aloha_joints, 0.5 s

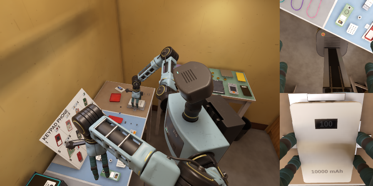R joints 42 127 -86 122 -83 45 -71, 194 -529 33, 1 0 -100, -44 -90 0, 71, tips 18 -44 131, 19 44 131, -19 44 131, -19 -43 131. L joints 148 19 -123 83 -36 92 -42, 440 85 394, 0 0 -100, 0 -100 0, 112, tips 19 66 131, 19 -66 131, -19 -66 131, -19 66 131. Torso joints 734. Base. Camera 356 395 965, -15 -73 -66, -98 20 0
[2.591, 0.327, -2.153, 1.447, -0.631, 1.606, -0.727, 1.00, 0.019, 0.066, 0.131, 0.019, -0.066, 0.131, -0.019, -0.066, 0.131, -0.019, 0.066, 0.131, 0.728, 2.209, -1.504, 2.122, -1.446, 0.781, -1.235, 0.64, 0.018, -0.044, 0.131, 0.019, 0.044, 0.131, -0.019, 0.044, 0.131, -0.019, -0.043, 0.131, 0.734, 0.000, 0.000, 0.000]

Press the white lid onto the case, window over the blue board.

[2.584, 0.312, -2.151, 1.430, -0.629, 1.611, -0.727, 1.00, 0.019, 0.066, 0.131, 0.019, -0.066, 0.131, -0.019, -0.066, 0.131, -0.019, 0.066, 0.131, 0.705, 2.147, -1.532, 2.082, -1.484, 0.738, -1.205, 0.51, 0.018, -0.021, 0.128, 0.019, 0.009, 0.124, -0.019, 0.009, 0.125, -0.019, -0.008, 0.124, 0.733, 0.000, 0.000, 0.000]
